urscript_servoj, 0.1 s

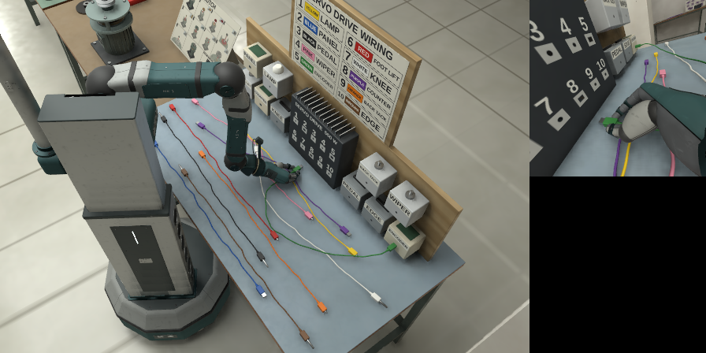R joints 92 80 106 -68 73, 73 -553 812, 55 -65 -52, -79 -61 -8, 3, tips 15 34 124, 16 59 125, 6 44 68. Torso joints 766. Base. Camera -945 -398 2158, 59 -3 -80, -4 -100 0
servoj([1.6139, 1.3888, 1.8496, -1.1844, 1.2779])
rq_move(247)
set_thumb([0.015, 0.034, 0.124])
set_index([0.016, 0.059, 0.125])
set_middle([0.006, 0.044, 0.068])
set_torso([0.766])
set_base([0.000, 0.000, 0.0000])

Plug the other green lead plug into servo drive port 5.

servoj([1.6188, 1.3450, 1.8847, -1.1746, 1.2779])
rq_move(255)
set_thumb([0.016, 0.047, 0.119])
set_index([0.018, 0.046, 0.120])
set_middle([0.006, 0.044, 0.066])
set_base([0.000, 0.000, 0.0003])
